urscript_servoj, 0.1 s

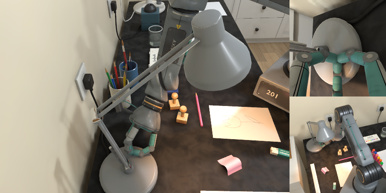R joints 39 60 108 108 47 2, 599 -252 29, 72 14 -68, -67 -12 -73, 0, tips 0 -8 133, 6 3 133, -6 3 133. Torso joints 514. Camera 801 68 624, -47 -55 -69, -73 68 -5
servoj([0.6736, 1.0544, 1.8867, 1.8921, 0.8190, 0.0304])
rq_move(255)
set_thumb([0.000, -0.008, 0.133])
set_index([0.006, 0.003, 0.133])
set_middle([-0.006, 0.003, 0.133])
set_torso([0.514])

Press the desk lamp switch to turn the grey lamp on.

servoj([0.6894, 1.0187, 1.9157, 1.8398, 0.8253, 0.0859])
set_thumb([0.000, -0.008, 0.131])
set_index([0.005, 0.004, 0.131])
set_middle([-0.006, 0.004, 0.131])
